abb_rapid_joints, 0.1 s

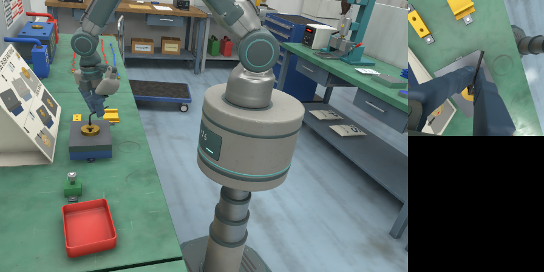R joints 27 43 107 -9 36 -56, 468 -244 112, -14 -3 -99, -60 80 6, 3. Torso joints 289. Camera 677 834 620, -45 -76 -47, -88 45 12
MoveAbsJ [26.5,43.0,107.3,-8.8,36.5,-56.2], vmax, fine, tool0;
g_MoveTo 3.3;
Set_torso [288.9];

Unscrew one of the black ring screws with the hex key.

MoveAbsJ [26.0,43.3,106.6,-12.7,34.8,-71.3], vmax, fine, tool0;
g_MoveTo 0.0;
